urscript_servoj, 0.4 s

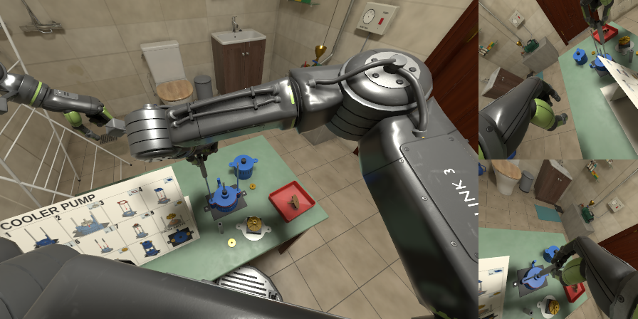R joints 109 -17 -94 95 70 -96 115, 364 182 313, 5 1 -100, 100 -8 5, 6, tips 15 35 124, 24 56 126, 6 56 125, -10 43 56, -22 42 51. L joints 130 95 -112 94 114 -80 -43, 384 481 337, 0 0 -100, -72 70 -1, 17, tips 15 -24 124, 15 -70 125, 7 -43 74, -10 -41 67, -21 -39 60. Torso joints 458. Base. Head 11 50. Camera 98 20 662, 63 12 -77, 19 -98 0
servoj([1.8937, -0.2886, -1.6380, 1.6520, 1.2296, -1.6769, 2.0082]) # right
rq_move(238) # right
set_thumb([0.015, 0.035, 0.124]) # right
set_index([0.024, 0.056, 0.126]) # right
set_middle([0.006, 0.056, 0.125]) # right
set_ring([-0.010, 0.043, 0.056]) # right
set_little([-0.022, 0.042, 0.051]) # right
servoj([2.2635, 1.6546, -1.9530, 1.6332, 1.9816, -1.4048, -0.7525]) # left
rq_move(209) # left
set_thumb([0.015, -0.024, 0.124]) # left
set_index([0.015, -0.070, 0.125]) # left
set_middle([0.007, -0.043, 0.074]) # left
set_ring([-0.010, -0.041, 0.067]) # left
set_little([-0.021, -0.039, 0.060]) # left
set_torso([0.458])
set_base([0.000, 0.000, 0.0000])
set_head([0.1956, 0.8730])

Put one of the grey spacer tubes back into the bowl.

servoj([1.7508, -0.2781, -1.6614, 1.6872, 1.0853, -1.7001, 2.0458]) # right
rq_move(255) # right
set_thumb([0.017, 0.048, 0.120]) # right
set_index([0.022, 0.048, 0.123]) # right
set_middle([0.006, 0.050, 0.123]) # right
set_ring([-0.010, 0.044, 0.055]) # right
set_little([-0.021, 0.042, 0.051]) # right
servoj([2.2633, 1.6534, -1.9532, 1.6325, 1.9820, -1.4045, -0.7521]) # left
set_little([-0.022, -0.039, 0.059]) # left
set_base([0.000, 0.000, -0.0001])
set_head([0.1938, 0.8727])
